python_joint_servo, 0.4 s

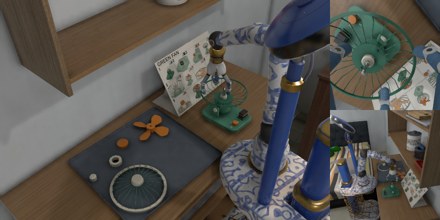R joints 49 16 48 108 -14 62 -16, 457 -60 197, -1 -1 -100, 94 35 -1, 107, tips 0 -67 147, 51 30 147, -50 29 147. Torso joints 524. Base. Camera -499 849 1190, 64 -41 -65, -58 -82 -4
arm.servo_j([0.851, 0.283, 0.830, 1.885, -0.247, 1.083, -0.274])
arm.gripper.move(0.107)
arm.move_thumb(0.000, -0.067, 0.147)
arm.move_index(0.051, 0.030, 0.147)
arm.move_middle(-0.050, 0.029, 0.147)
torso.move(0.524)
base.move(0.000, 0.000, 0.000)

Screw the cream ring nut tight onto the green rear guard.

arm.servo_j([0.580, 0.352, 0.899, 1.840, -0.311, 1.114, -0.172])
arm.gripper.move(0.081)
arm.move_thumb(0.000, -0.052, 0.147)
arm.move_index(0.041, 0.024, 0.147)
arm.move_middle(-0.040, 0.023, 0.147)
